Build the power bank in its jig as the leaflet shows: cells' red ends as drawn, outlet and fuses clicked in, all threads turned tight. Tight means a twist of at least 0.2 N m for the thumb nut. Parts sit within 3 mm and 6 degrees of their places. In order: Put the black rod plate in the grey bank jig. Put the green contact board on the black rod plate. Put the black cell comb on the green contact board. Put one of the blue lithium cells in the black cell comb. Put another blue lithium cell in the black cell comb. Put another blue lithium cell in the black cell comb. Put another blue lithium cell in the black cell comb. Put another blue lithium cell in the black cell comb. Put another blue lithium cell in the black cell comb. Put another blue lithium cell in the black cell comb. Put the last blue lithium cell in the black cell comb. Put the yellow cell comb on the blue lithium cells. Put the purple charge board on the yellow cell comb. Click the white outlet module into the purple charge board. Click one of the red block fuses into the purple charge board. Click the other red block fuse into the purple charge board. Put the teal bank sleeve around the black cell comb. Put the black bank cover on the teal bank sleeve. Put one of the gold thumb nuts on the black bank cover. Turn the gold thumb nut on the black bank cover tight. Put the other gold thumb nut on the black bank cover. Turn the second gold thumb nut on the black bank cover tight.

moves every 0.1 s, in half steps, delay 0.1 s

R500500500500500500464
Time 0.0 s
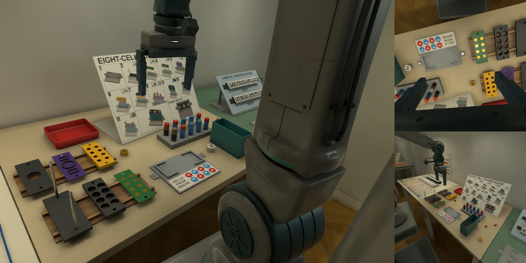C529 R487555395500600500418500442110e528471322

R496504496
R489512489
R471528475500498500500
R456546460500496500500
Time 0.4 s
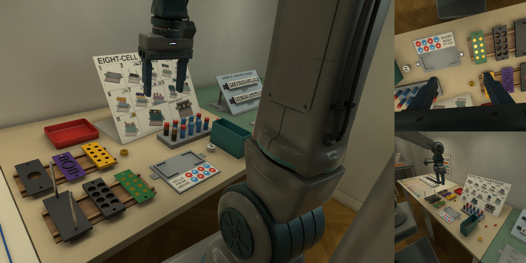C529 R485557394501600500418500442074e528471322

R441560450500494500500
R434568442500494500500
R429570439500494500500
R429572439500494500500
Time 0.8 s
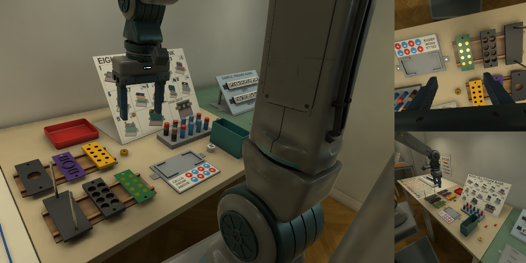C529 R473569383501600500421501439074e526472323

R429572439500494502500
R431572439500494502500
R431570439500494502500
R429572439498494500500
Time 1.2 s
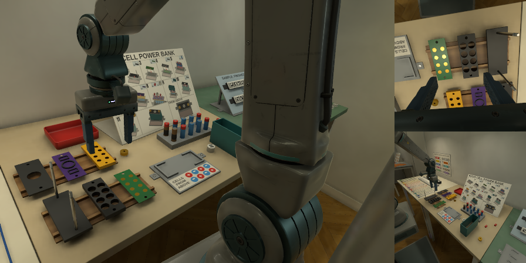C529 R459584370501600500423501436074e518473329

R430570441498494500500
R432568443500494500500
R442558448500494502500
R458544460500496502500
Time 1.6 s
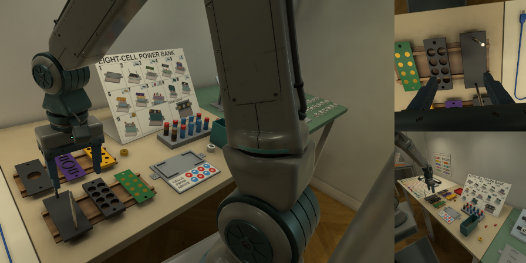C529 R444598358501600500426501432074e504477335

R476524478
R489510491
hold
hold
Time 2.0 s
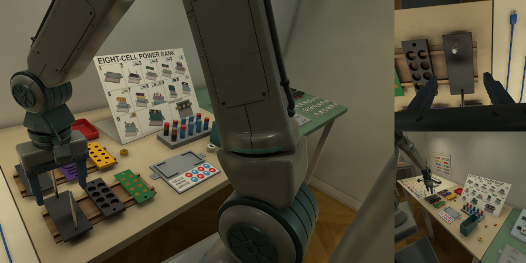C529 R440603354501600500427501432074e497480337

hold
hold
R502518500
R502538500
R502554498
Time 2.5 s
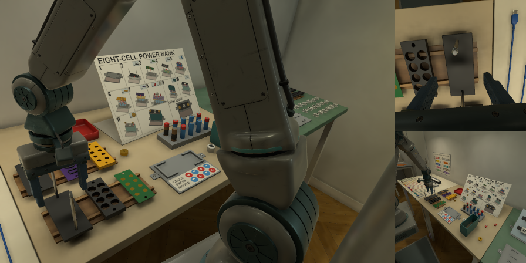C529 R440606354501600500427500432074e497480337

R502558498
R502550498
R502538500
R502522500
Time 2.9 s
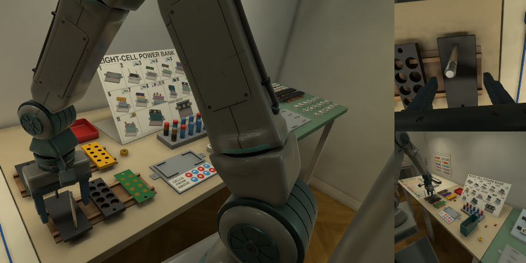C529 R440616354501600500427500432074e489485341

hold
hold
R500498500500500500460
R500498500500500500460
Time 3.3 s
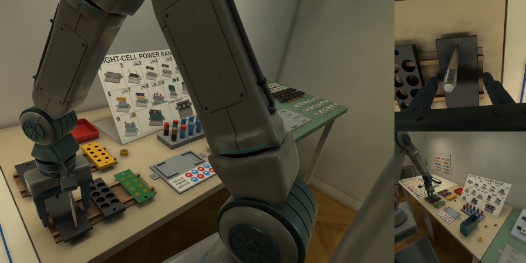C529 R440618354501600500427500432074e487486342

R500500500500500500460
R500500500500500500490
R500500500500500500490
R500500500500500500490
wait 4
R500478500
R502458504500502500500
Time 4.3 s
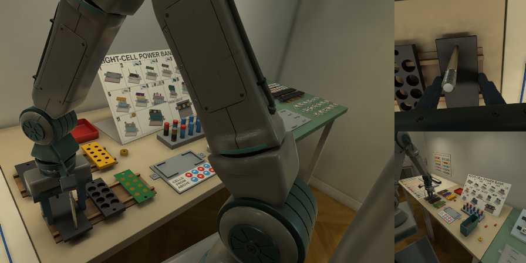C529 R440618354501600500427500432058e487486342

R518458518500512500500
R534474535498526500500
R545490548498534500500
R549498551498538500500
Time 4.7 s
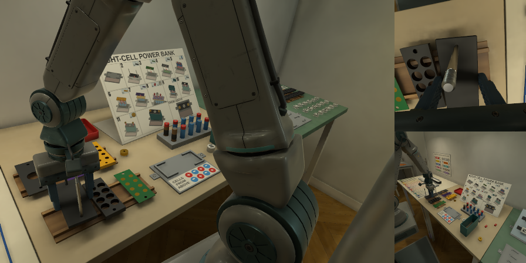C529 R445611358500600499419500441058e494482340

R551502551500538500500
R551502551500538500500
R551500551500538502500
R550502553500540502500
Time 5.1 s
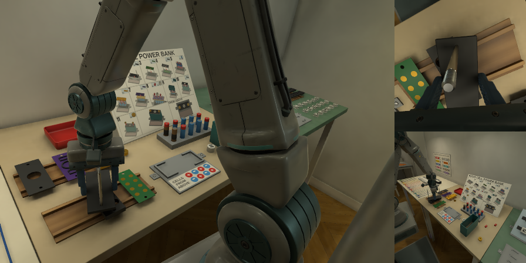C529 R455611369500600498406499465058e499481342

R550502553500540500500
R550502553500538500500
R552502553500538500500
R552502553500538502500
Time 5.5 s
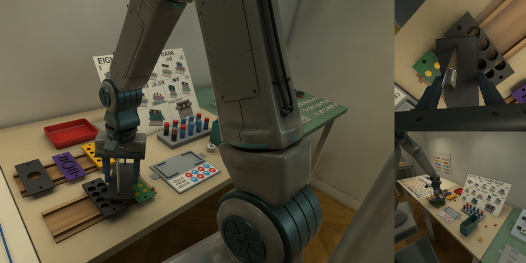C529 R466612380499600499400498492058e503481345

R549502551500538502500
R549500551500538502500
R549500551500538500500
R552502553500538500500
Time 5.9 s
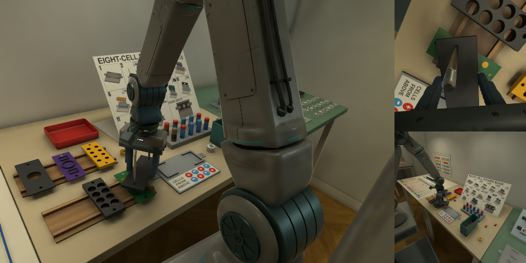C529 R476612390497600499402497520058e506481349

R552502553500540502500
R552502553500540502500
R552502553500538502500
R549502551500538502500
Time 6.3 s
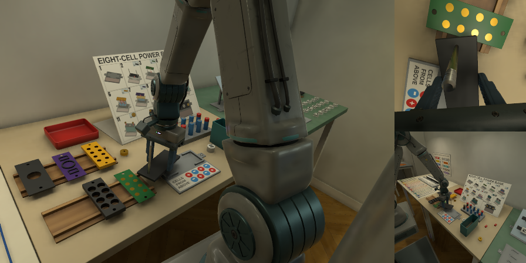C529 R487613401496600500412496547058e509482353

R549502551500538500500
R547502549500538500500
R538510540502530500500
R527518527502520502500
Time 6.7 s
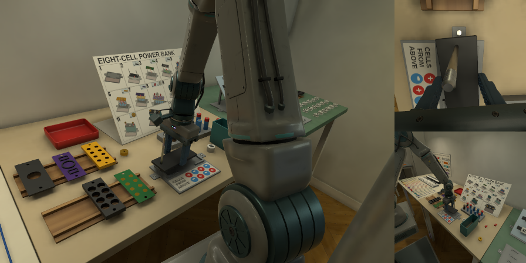C529 R497614411495600501427496568058e511484359

R513514513
R504504504500502500500
hold
hold
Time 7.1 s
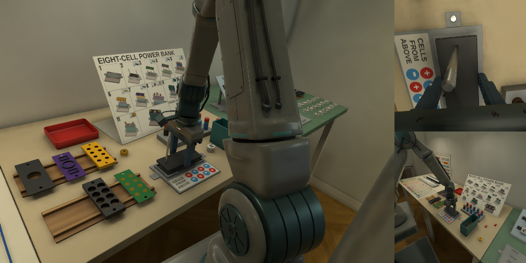C529 R499616414495600502431495573058e511486362

R500506500
R500512500500502500500
R500512500
R500506502
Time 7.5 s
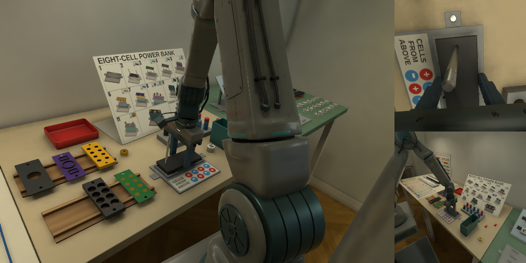C529 R499618414495600502432495573058e511486363

R502502502502500498500
R504502504
R504502500502500498500
R504502500502500498500
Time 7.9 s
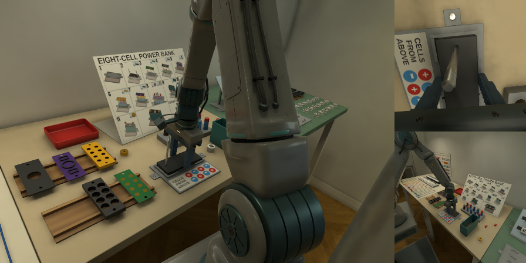C529 R499618414496600503432495573058e510487363

R504502498
R504500498500500496500
R502502498496500496500
R502504500493500495500
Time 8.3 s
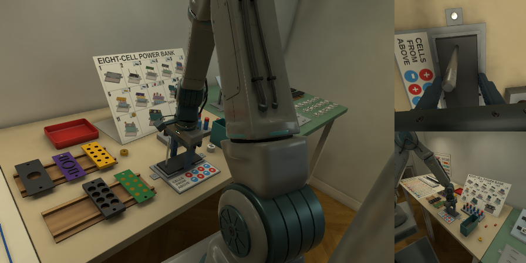C529 R500619414498600503432497573058e509487363

R500506500495500494500
R500508500
hold
hold
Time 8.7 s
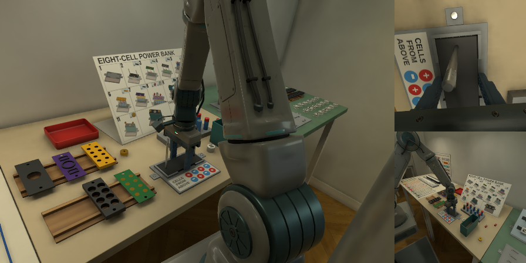C529 R500620414501600500432501573058e507488364

R500500500500500500500
hold
R500500500500500500510
R500500500500500500509
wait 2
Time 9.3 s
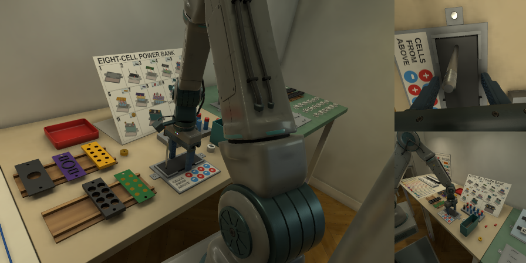C529 R500620414501600500432501573067e507488365

hold
hold
R500478500
R500456500500498500500
R495446494500492500500
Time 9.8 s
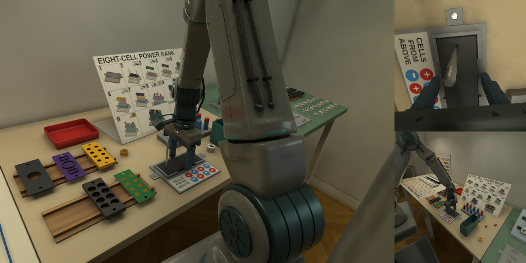C529 R500617414501600500432501573067e507488364

R489454487500482500500
R482472480500472500500
R477488476500466500500
R475498474500462500500
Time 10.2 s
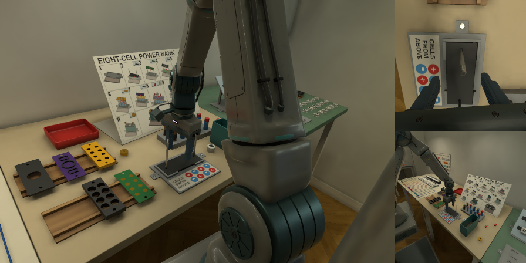C529 R497610411501600500422500562067e510483356

R475500474500462500500
R477502472500462500500
R475502474500462500500
R475502474498462500500
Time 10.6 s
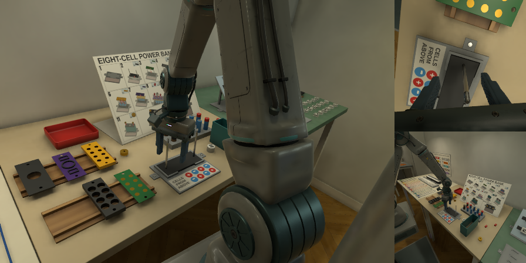C529 R492610405500600500408500539067e510482354

R475500472498462500500
R477502474500462500500
R475502474500462500500
R475502474500462500500
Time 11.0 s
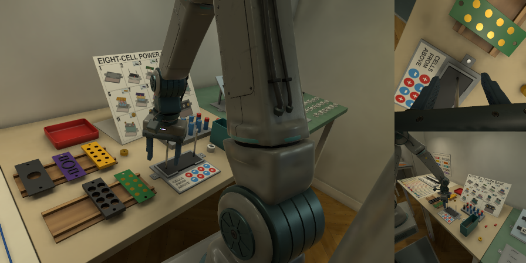C529 R487610400500600500401500512067e510481352

R477502474500462500500
R477502472500462500500
R477500474500462500500
R475500474500462500500
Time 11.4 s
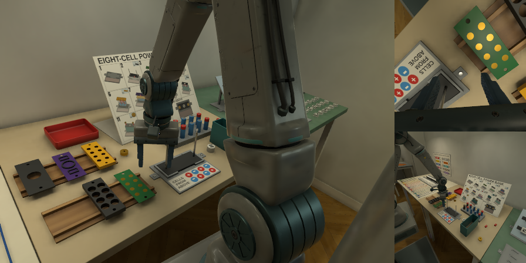C529 R482610395501600500401501484067e509481351

R475502474498462500500
R475502472498462500500
R477502474500464500500
R477500474500464500500
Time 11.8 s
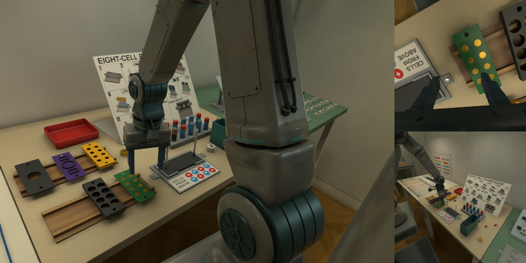C529 R477611389501600499409500458067e509480350

R475502474500462500500
R475502474500462500500
R479502476500466500500
R488500485500480500500
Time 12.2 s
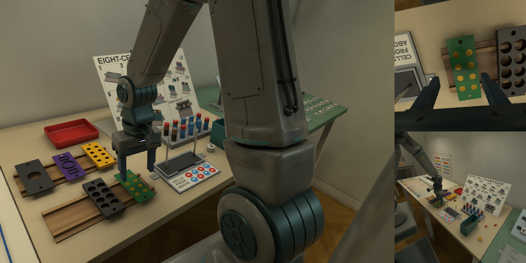C529 R472611384501600500424500436067e508480348

R495500494
hold
hold
R500518500
R500534500
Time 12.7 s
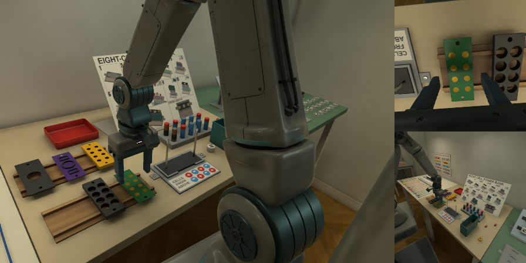C529 R471611383501600500427500431067e507480348

R500542500
R500534500
R500520500
hold
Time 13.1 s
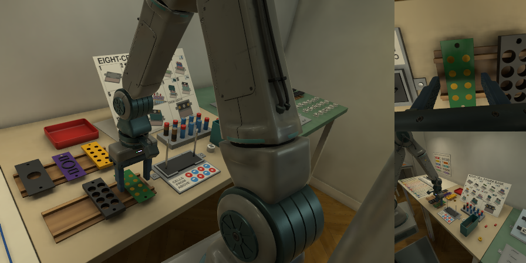C529 R471618383501600500427500431067e503483353

hold
R500500500500500500460
R500500500500500500460
R500500500500500500460
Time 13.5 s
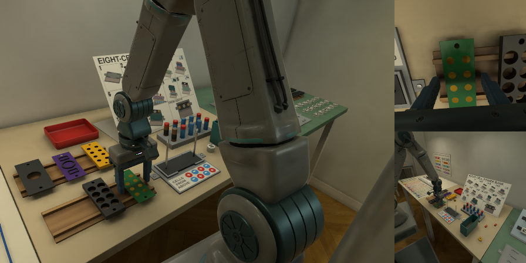C529 R471619383501600500427500431062e503484353

R502500500500500500490
R502500500500500500490
R500500500500500500490
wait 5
R500476500
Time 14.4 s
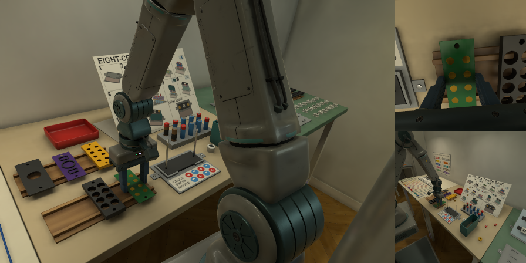C529 R471619383501600500427500431048e503484353

R502450502
R505422506500492500500
R509414509500484500500
R514422515500474500500
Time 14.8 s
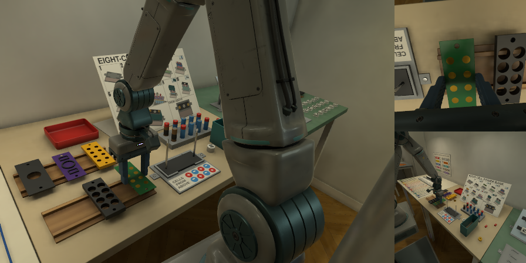C529 R471610383501600500429500430048e508480348

R518440518498466500500
R518458520498466498500
R516470518500470500500
R514478515500474500500
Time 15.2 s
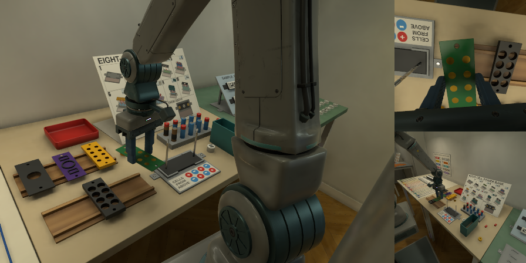C529 R475597387501600499445500417048e516476341

R513482513500476500500
R516482516500472500500
R520478522500466500500
R523480526500462500500
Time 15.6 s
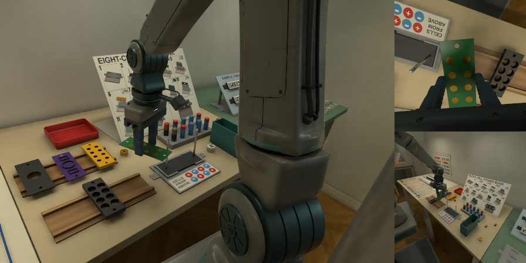C529 R478593390501600499462500408048e519475339

R523484526500462500500
R525488526500462500500
R527490527502462500500
R527494529502462500500
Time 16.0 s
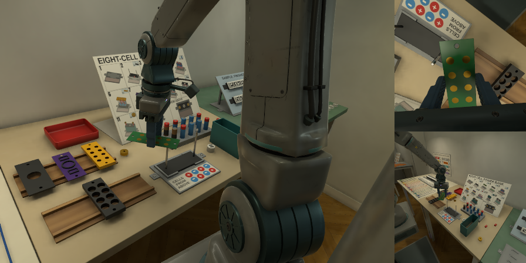C529 R482589395500600499488499401048e521475339

R527496529500462498500
R527500531500460498500
R529502531500460500500
R529502531500462500500
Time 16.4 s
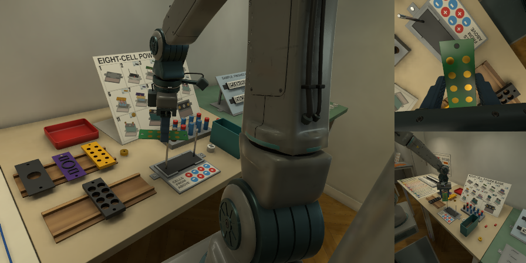C529 R488588401501600499516499401048e522475342

R529502531500462500500
R529502531500462500500
R529502531500462500500
R529502531502460500500
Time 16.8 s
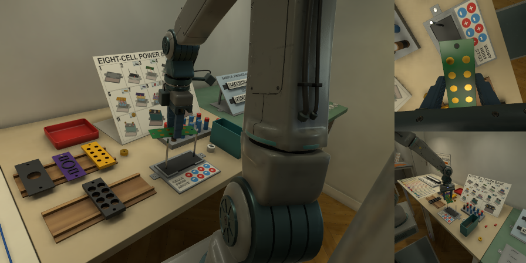C529 R494589408501600499543499410048e524476345

R527504529502462500500e516506522
R523512524500470500500e517508524
R516518518500480500500
R507516509500488500500
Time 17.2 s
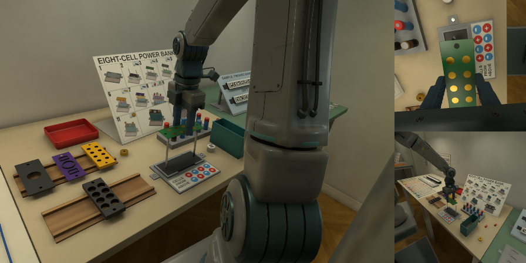C529 R500590413501600500565499424048e527477350

hold
hold
hold
R498504498
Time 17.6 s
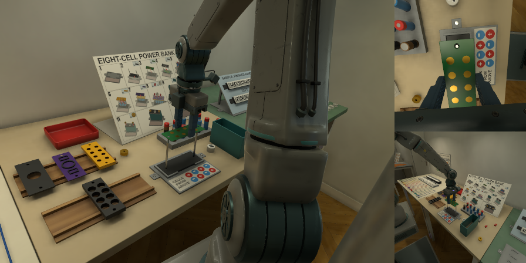C529 R501592415501600500569499427048e528478352

R498510498
R498512498502500502500
R500512500
R502506500500500500500
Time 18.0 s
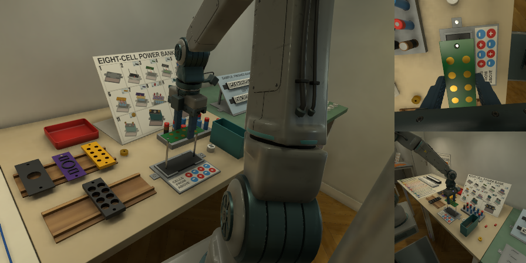C529 R500594414500600500569500427048e527478352

hold
hold
hold
R500520500
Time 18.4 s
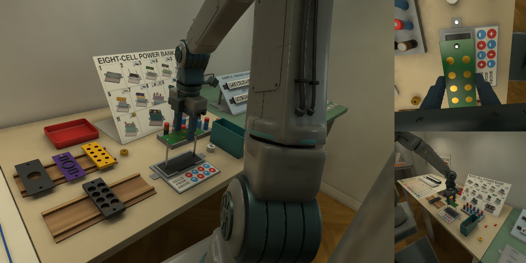C529 R500595414500600500569500427048e527479353

R500540500
R500560500
R500570500
R500574500
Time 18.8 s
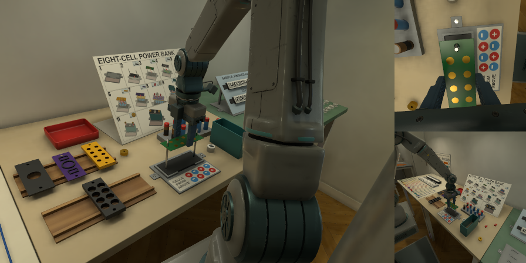C529 R500602414500600500569500427048e527481357

R500566500
R500548500
R500532500
R500522500
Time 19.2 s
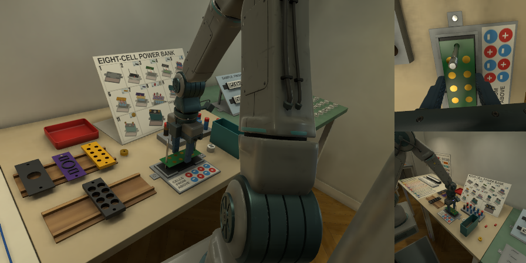C529 R500615414500600500569500427048e525486367

R500518500
hold
hold
hold
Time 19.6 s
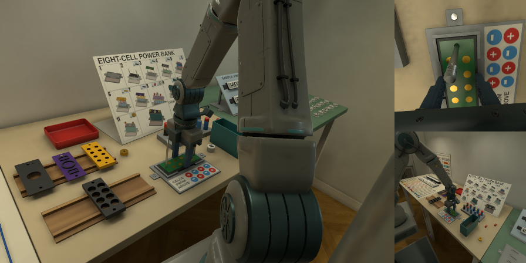C529 R500619414500600500569500427048e524488369

R500500500
R500500500500500500510
R500500500500500500509
hold
hold
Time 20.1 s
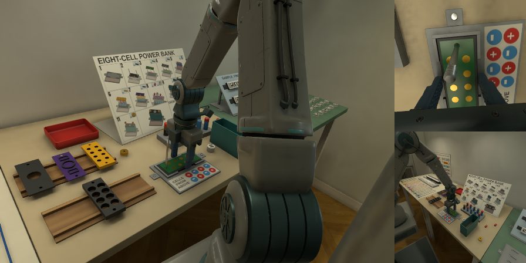C529 R500619414500600500569500427058e524488369

hold
hold
R500478500
R498460498500502500500
R489456489500512500500
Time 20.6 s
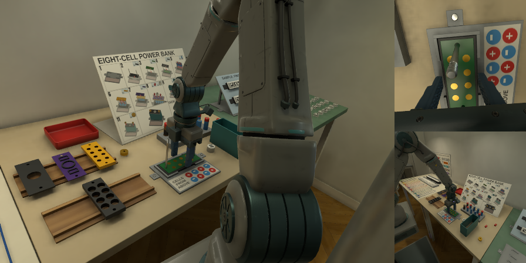C529 R500616415500600500569500427057e524487368

R477470476500522500508
R468484467500532500500
R464492463500536500500
R462498462500538500500
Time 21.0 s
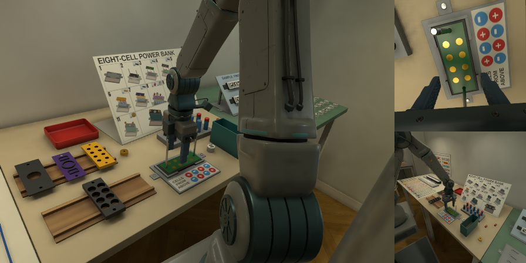C529 R495610409500600501555500416065e523483361

R462500462500538500500
R464498459500538500500
R464498459498538500500
R462498462498536500500
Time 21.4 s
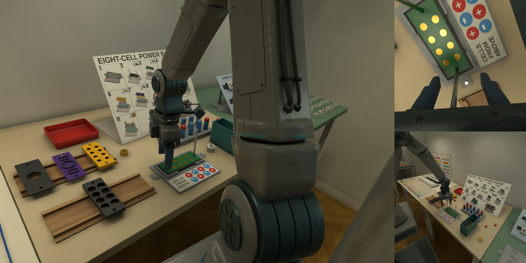C529 R488610401501600501530500405065e517482357

R462500462500536500500
R462498462500538500500
R464498459500538500500
R464498461500538500500
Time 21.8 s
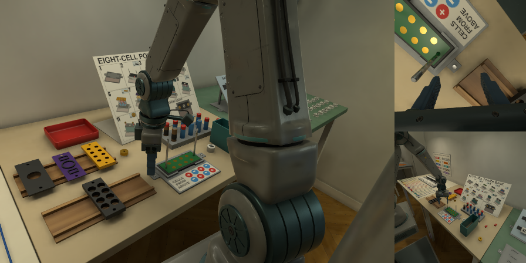C529 R480610394501600500503500400065e512481352

R462498462500538502500
R462498462500538502500
R464498461498536500500
R464498461498536500500
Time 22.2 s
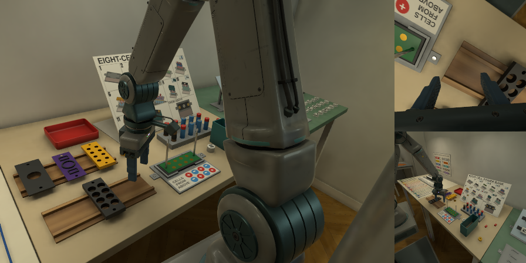C529 R472610386501600501476501403065e508480348

R462498462500538500500
R462498460500538500500
R462498460500538500500
R464498461500538500500
